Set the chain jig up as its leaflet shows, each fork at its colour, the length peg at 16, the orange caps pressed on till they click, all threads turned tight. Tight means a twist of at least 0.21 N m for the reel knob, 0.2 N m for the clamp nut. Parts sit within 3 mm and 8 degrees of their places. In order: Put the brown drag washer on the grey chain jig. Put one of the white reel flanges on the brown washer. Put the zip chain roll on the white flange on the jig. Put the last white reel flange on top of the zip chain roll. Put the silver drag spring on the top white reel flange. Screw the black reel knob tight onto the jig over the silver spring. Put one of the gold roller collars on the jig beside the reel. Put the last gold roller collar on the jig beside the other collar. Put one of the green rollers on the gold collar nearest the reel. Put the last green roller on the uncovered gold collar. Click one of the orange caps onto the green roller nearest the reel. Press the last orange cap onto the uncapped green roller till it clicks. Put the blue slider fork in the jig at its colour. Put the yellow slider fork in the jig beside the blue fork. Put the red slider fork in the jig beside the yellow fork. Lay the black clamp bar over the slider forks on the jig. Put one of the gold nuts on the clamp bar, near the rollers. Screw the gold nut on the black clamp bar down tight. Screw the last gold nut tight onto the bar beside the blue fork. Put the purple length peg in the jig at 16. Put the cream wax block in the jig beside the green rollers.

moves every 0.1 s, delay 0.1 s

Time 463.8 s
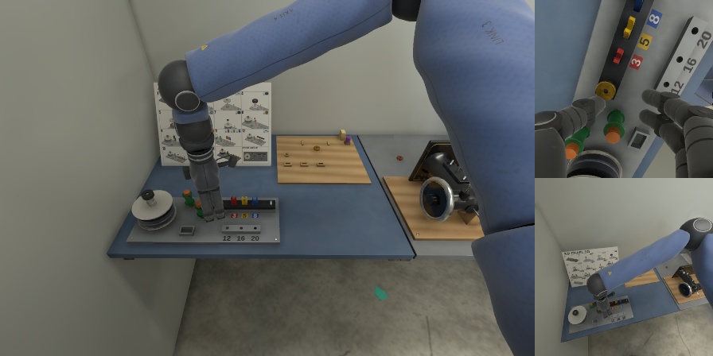C543 R455630363499600500531500405047t500463677i515533678m485532678e556502368 E495543

R521500500t500506499
R519499495t500509498
R509499501t500510498
R497499509t500510498
R484500511
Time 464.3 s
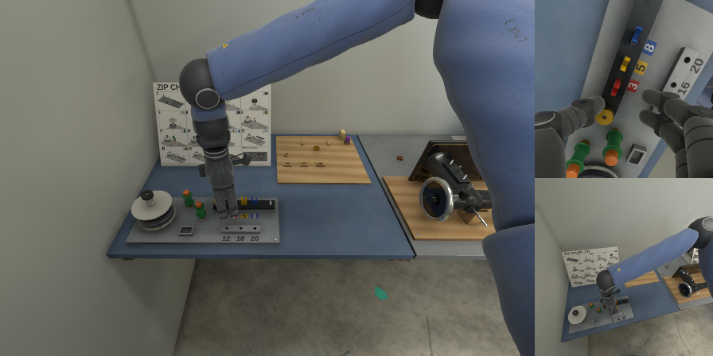C543 R463630365499600500530500405045t500465676i515533678m485532678e563501367 E495543

R477499506t500503500
R476499495t500500501
R480499486t500499501
R488499487t500497501
Rt500497500
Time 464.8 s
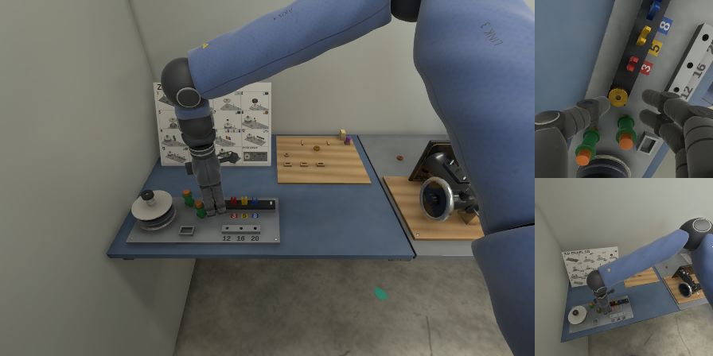C543 R454630366500600500530500405041t500470676i515533678m485532678e554502368 E495543

R499499499t500497500
hold
hold
hold
R501499491e503499500
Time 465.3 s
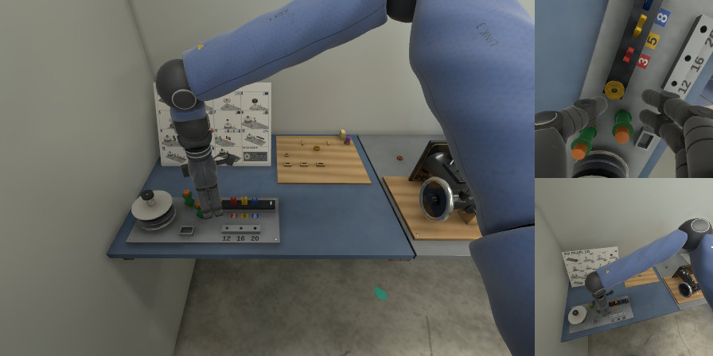C543 R453630365500600500530500405044t500466676i515533678m485532678e553503368 E495543

R504499486e504498499
R507499494e508499500
R510499507
R515499511
R520500508t500504500
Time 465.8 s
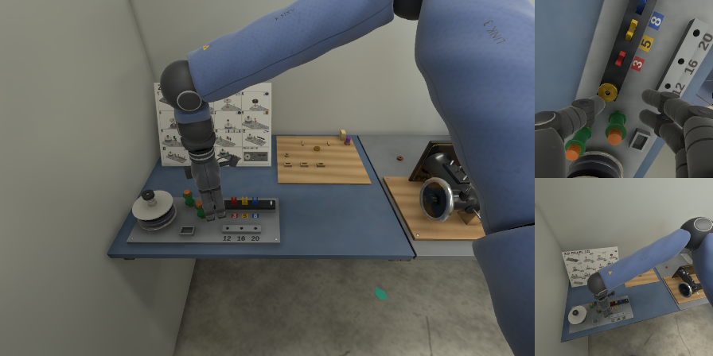C543 R456630364500600500531500405048t500462677i515533678m485532678e556502368 E495543

R521500500t500507499
R518500495t500509499
R508499501t500510498
R496499509t500510498
R484499511
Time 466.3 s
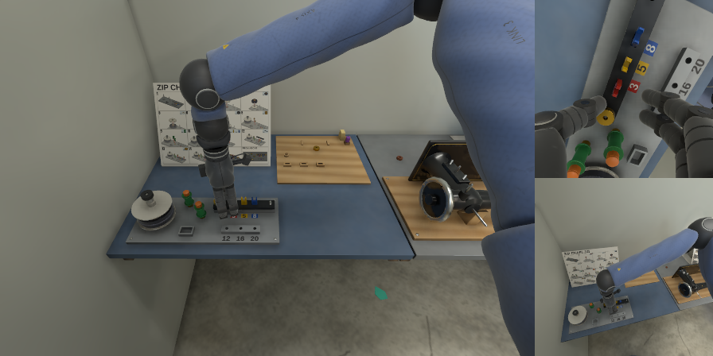C543 R463630366500600500530500405043t500467676i515533678m485532678e563502368 E495543

R477499506e480502502
R476499494t500501500e478500501
R480499485t500499500e482500501
R490498480t500497501
R500498482t500496501
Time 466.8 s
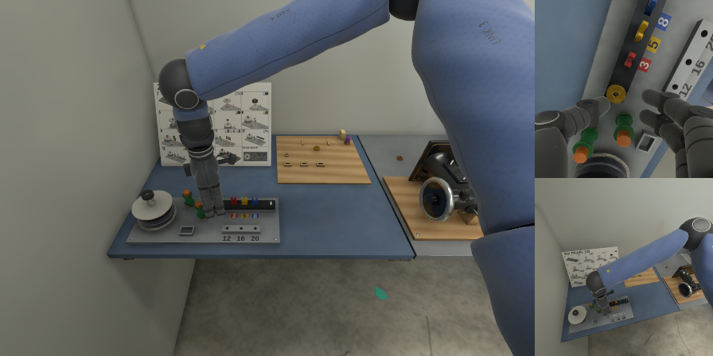C543 R454630365500600500530500405040t500470676i515533678m485532678e554502368 E495543

R506499495
R510500507t500499500
R515501511
R520501508t500502499
R521500500t500505499
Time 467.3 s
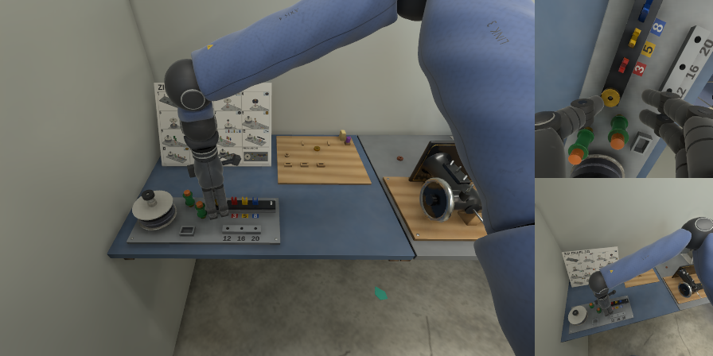C543 R458630365500600500531500405050t500461677i515533678m485532678e557502368 E495543

R519499495t500508499
R508499501t500509499
R496500509t500509499e497500500
R484500511t500506499
R477499506
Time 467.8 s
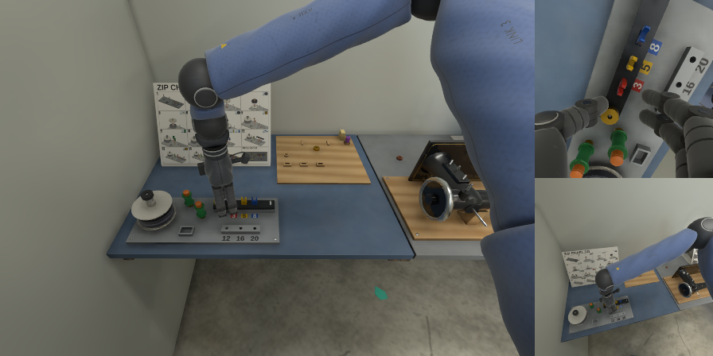C543 R462630367500600500530500405042t500469676i515533678m485532678e562502368 E495543

R476499495t500500499
R481499485t500498500
R490499480t500496501
R500498482
R506499495
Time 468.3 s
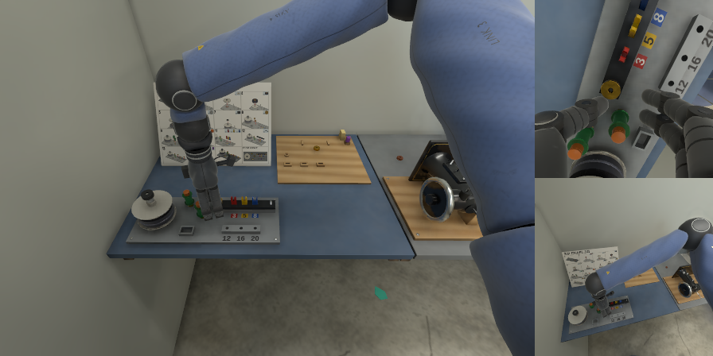C543 R454630363500600500530500405043t500467676i515533678m485532678e553502368 E495543

R510499507
R515500511
R520500508
R521501500t500505499e520500499
R519500495t500507498e517500499
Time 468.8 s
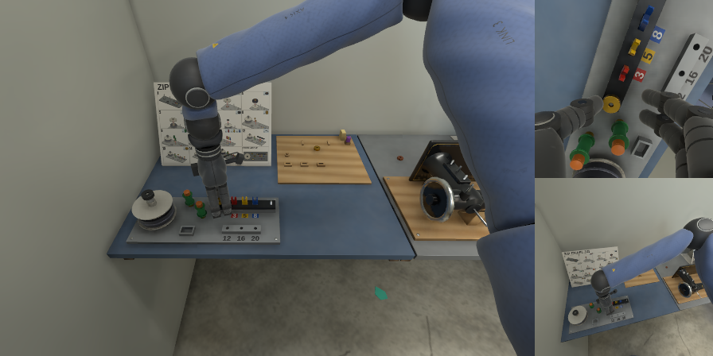C543 R460630366499600500531500405050t500461678i515533678m485532678e559502368 E495543

R508500501t500509498e508501500
R496499509t500509498e498502501
R484500511e487503502
R477499506t500502500e480503503
R476499494t500498501e479504503
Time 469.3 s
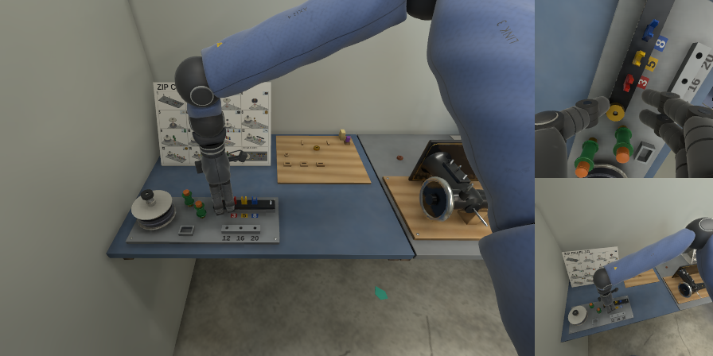C543 R459630368500600500530500405041t500470675i515533678m485532678e561502368 E495543

R480499485t500497501e483503502
R490499480t500497501e492502501
R500498482e501500500
R507499495e508500500
R510500508
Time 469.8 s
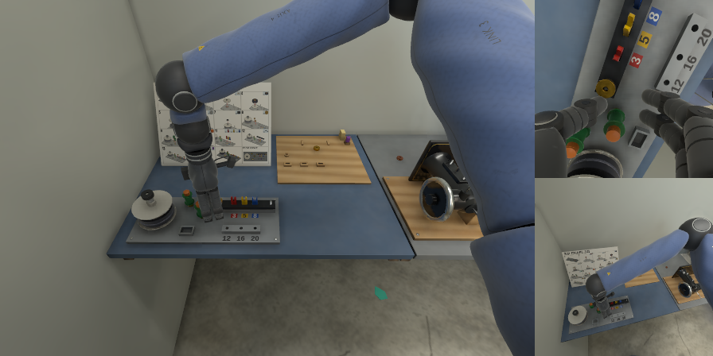C543 R454630362500600500531500405045t500465677i515533678m485533678e554502368 E495543

R515500511
R520500507
R521500500t500505499
R519500495t500507499
R508500501t500509498
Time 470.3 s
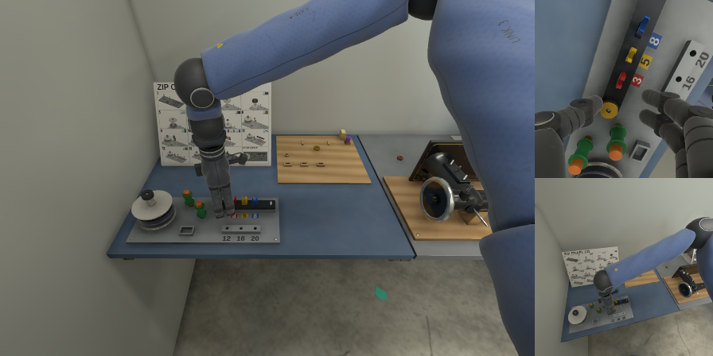C543 R462630365499600500530500405050t500461677i515533678m485532678e561502367 E495543

R496500509t500509498
R484500511
R477499506e480501502
R476499495t500499501e478500501
R480498485t500497501e482501501
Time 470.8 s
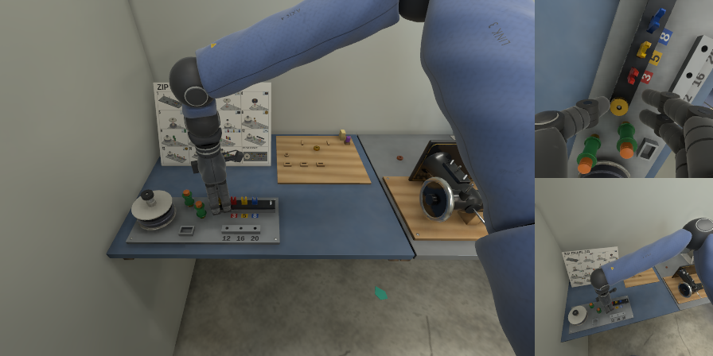C543 R457630368500600500530500405040t500470675i515533678m485532678e558502368 E495543

R490499480e492502501
R500499482t500497500e501501501
R507499494e509502501
R509499507e511503501
R508500509e508501500
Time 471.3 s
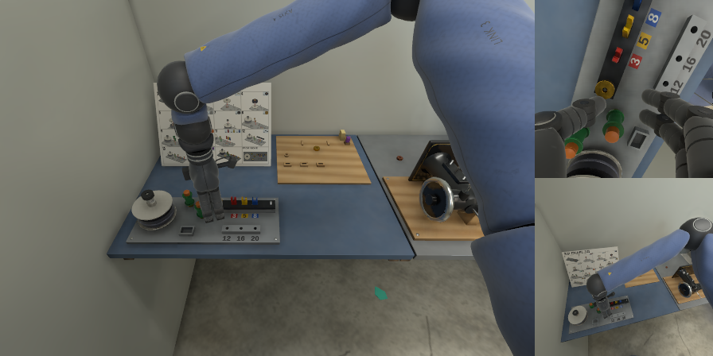C543 R455630363499600500531500405046t500464677i515533678m485533678e555502368 E495543

Rt500503500e505501500
R502500500t500504500
Rt500505500
R502500499t500506500
R509500501
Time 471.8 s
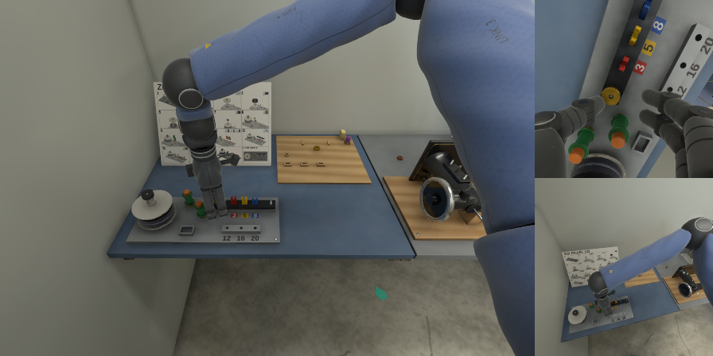C543 R456630365499600500531500405047t500463677i515533678m485532678e556501368 E495543

R516501503t500506499
R520501499t500508498
R519501495t500509498
R509500500t500510498
R496500509t500509498
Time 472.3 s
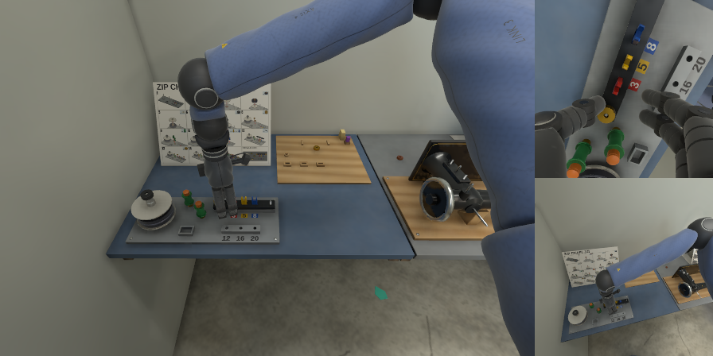C543 R463630365499600500530501405045t500465677i515533678m485533678e563501367 E495543

R483499511
R477499506t500502500
R476499494t500500501e479501502
R480499485t500498501e482500501
R490499480t500496501e491501501
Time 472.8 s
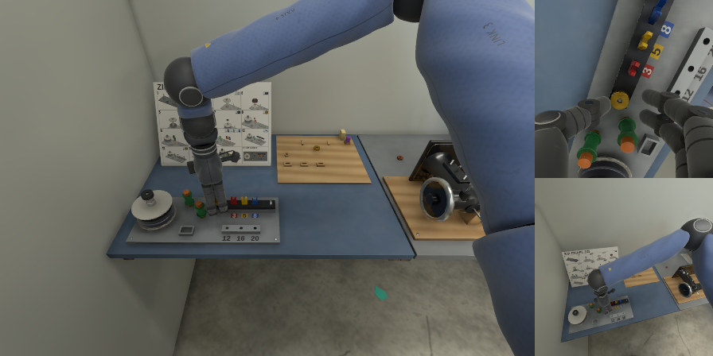C543 R455630367500600500530500405039t500471676i515533678m485532678e556503368 E495543

R500499482t500496500e501502501
R507499494e508500500
R510500507t500498500
R515500511
R520500508t500502500
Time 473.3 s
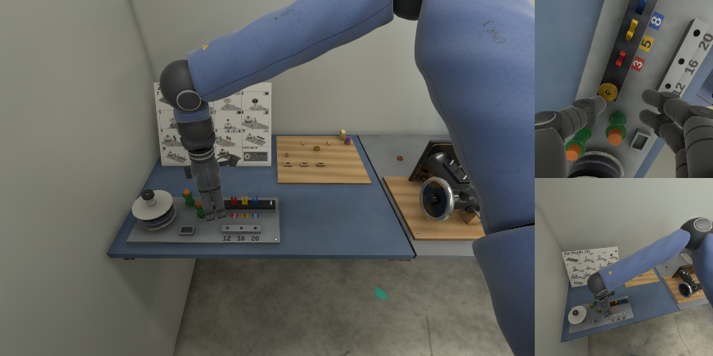C543 R456630364499600500531500405047t500463677i515533678m485532678e556502368 E495543

R521501500
R518500495t500507499
R508500501t500508499
R497499510t500508499
R484500511t500506499
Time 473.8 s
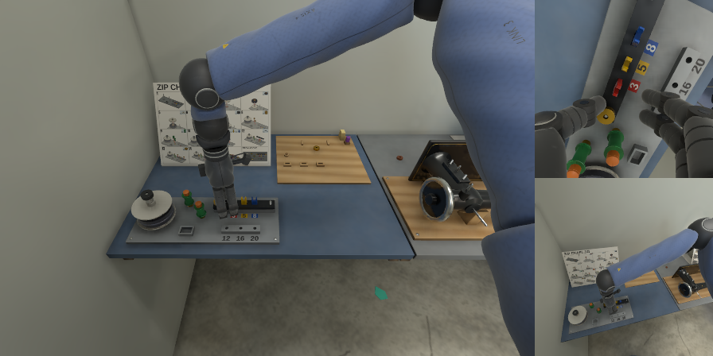C543 R463630366499600500530500405044t500466677i515533678m485533678e563502368 E495543

R477499506t500501500e480501502
R476499494t500498500e478500501
R481498485t500497500e483501501
R490499480e492502501
R500499482e501501501
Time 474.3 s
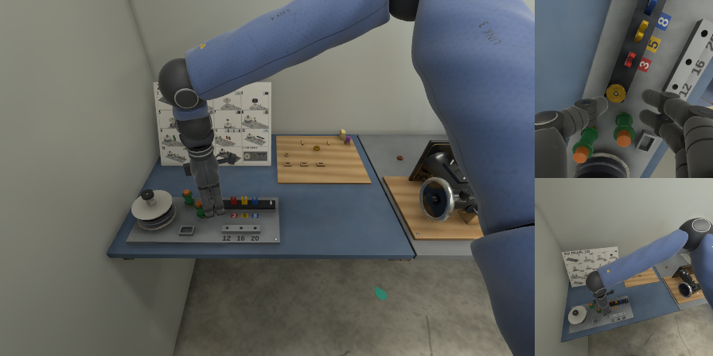C543 R454630365500600500530500405043t500467676i515533678m485532678e554502368 E495543

R506500495e508502501
R510499508e512502501
R515500511e516502500
R519500508e519501500
R521501500t500504500e520502500
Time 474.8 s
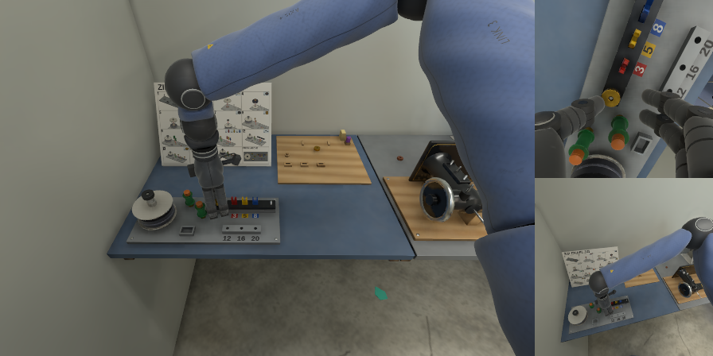C543 R458630365499600500531500405048t500462677i515533678m485532678e558502368 E495543

R518500495t500506500e517503500
R509500501t500508499e509503500
R496500510t500508499e498503501
R484500511e486502502
R477500506t500499500
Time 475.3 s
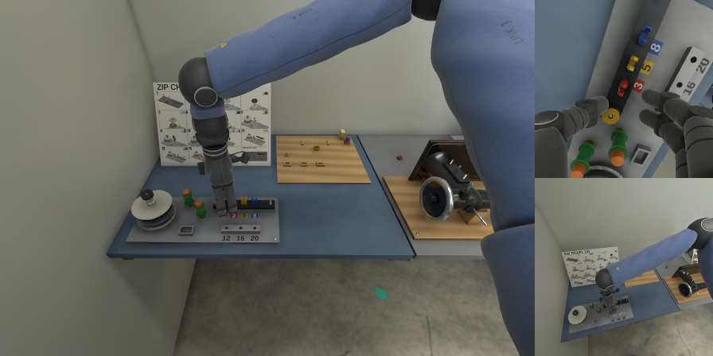C543 R462630368500600500530500405041t500469676i515533678m485532678e562502368 E495543

R476499494t500497500
R481498485
R491498480
R500499482
R506500494
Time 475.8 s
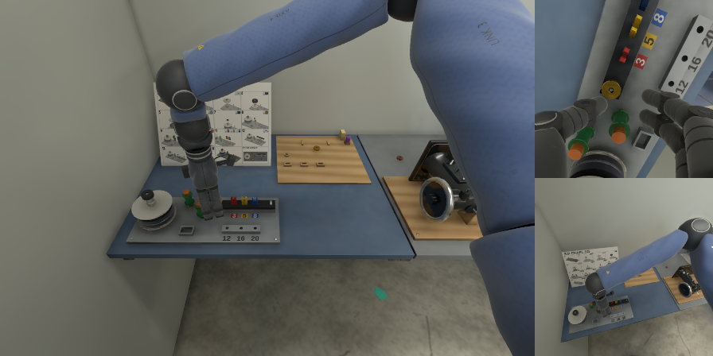C543 R454630363500600500530500405044t500466676i515533678m485533678e554502368 E495543

R509500507
R515500511
R520500508t500502500
R521501500t500504500e520500499
R518501495t500506500e516500499
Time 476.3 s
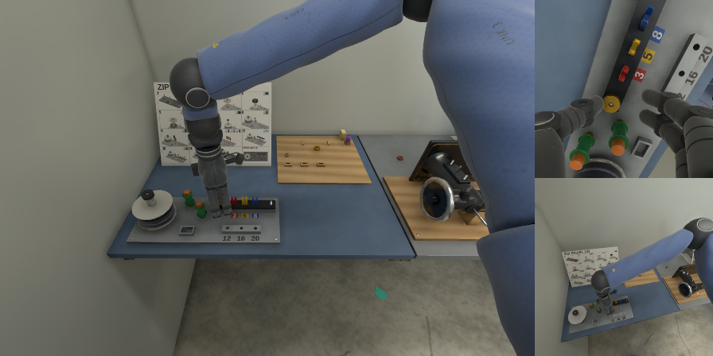C543 R460630366499600500531501405049t500461677i515533678m485532678e560502368 E495543

R508500501t500508499e508501500
R497500510e497502501
R484500511t500505499
R477499506t500501500
R476499495t500498500
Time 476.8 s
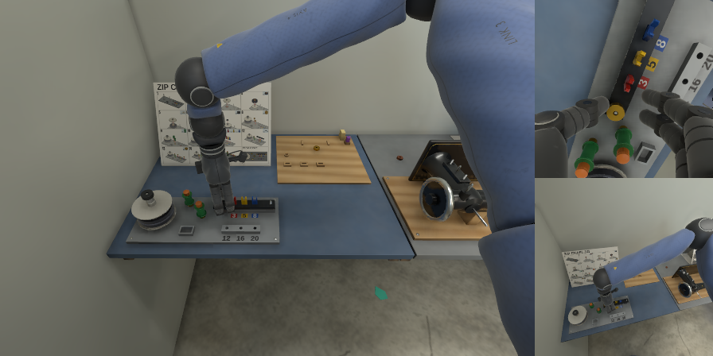C543 R459630368500600500530500405041t500469676i515533678m485532678e561502368 E495543

R481498485t500497500
R490499480
R500499482
R506499494
R510499507
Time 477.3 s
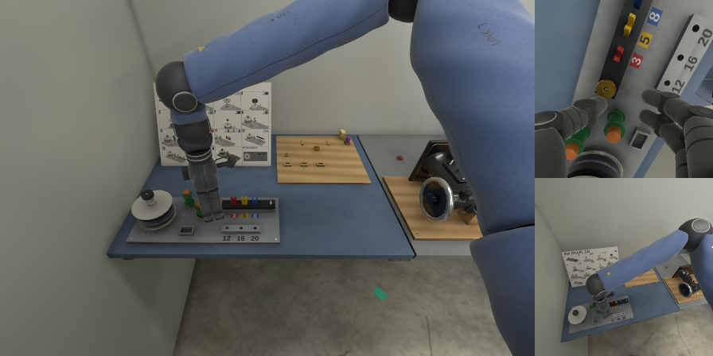C543 R454630362500600500530500405045t500465677i515533678m485533678e554502368 E495543

R515500511
R519501508t500502500
R521501500t500504500e519500499
R519501494e517499499
R512500493t500508499
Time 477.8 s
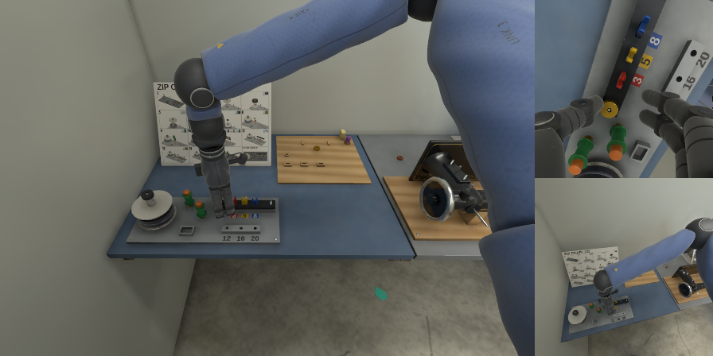C543 R462630365499600500531501405049t500461677i515533678m485533678e561502368 E495543

hold
Rt500506499
hold
R498499500t500506499i500496500m500496500
R495499506t500506500i500495500m500495500
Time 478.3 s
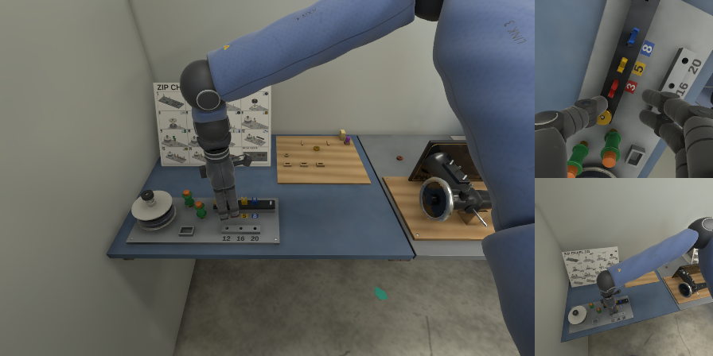C543 R464630364500600500530500405043t500467677i515533678m485532678e564502367 E495543

R491499513i500495500m500495500
R482499514t500504500i500495500m500495500
R475498512500496500500t500503500i500495500m500495500
R481498506500479500500t500501500i500499500m500499500e483495499
R493498502500465500500t500505499i500497499m500497499e492490496
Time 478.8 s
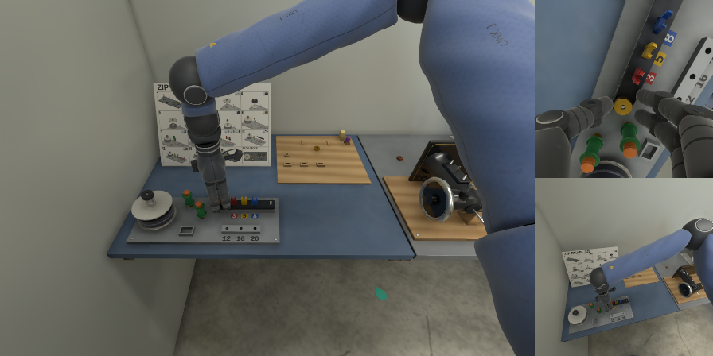C543 R457630370500600499535499406028t500474676i515525678m485525678e558503368 E495543

R500499500501472501500t500507498i500496499m500496499e499493497
R500500499t500501500i500499500m500499500
Rt500501500i500498500m500498500
R499501499500500500500t500496501i500501501m500501501
hold
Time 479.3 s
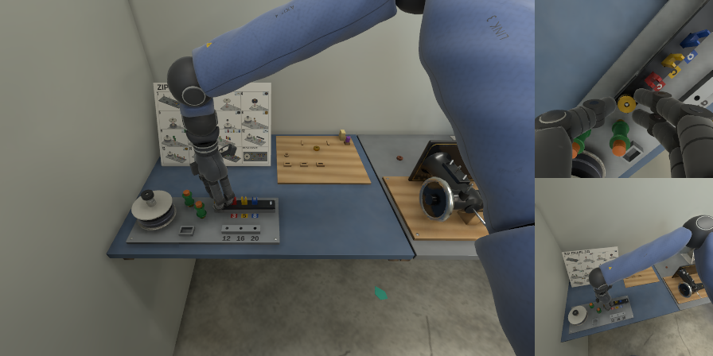C543 R456631370499600500562500422022t500478676i515522677m485522677e556499367 E495543

R500499499
hold
hold
R499499499500502500500t500504501i500495500m500495500
R499499499500504499500
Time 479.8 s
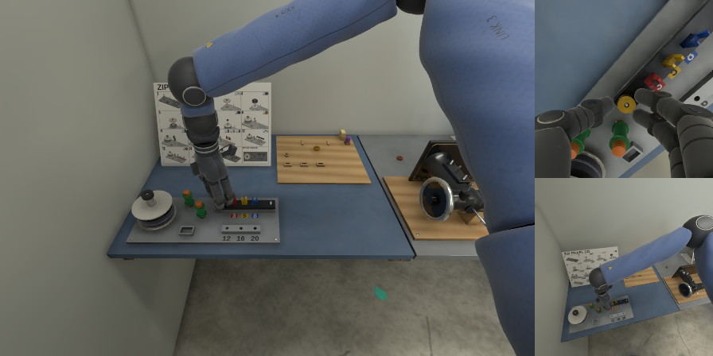C543 R456631370499600500562500422025t500475676i515523678m485523678e556500367 E495543

R500499499500505499500t500505500i500495500m500495500
R499499499500506500500t500506500i500494500m500499500
R499499499500510500500t500503500i500500499
R499499499500515500500t500509496i500493497m500492497
R499499499500518500500t500515493i500488495m500486495
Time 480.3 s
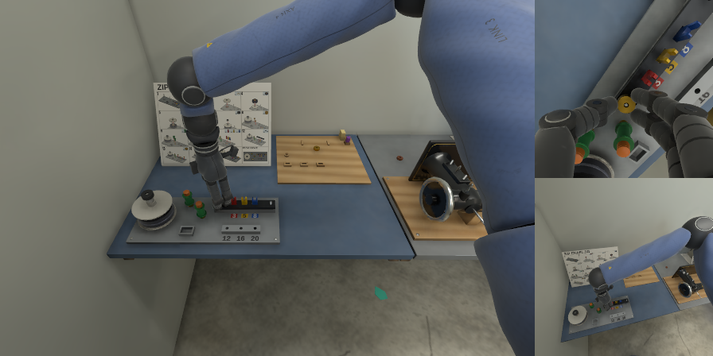C543 R456631370500600500551500414016t500481677i515519678m485520679e556501368 E495543

R500499499500519500500t500516492i500486495m500486495
R500499499500519500500t500516493
R499499499500518500500e501506502
R499500499500518500500t500512495m500486494
R499502499500518500500t500505499i500493497m500491497
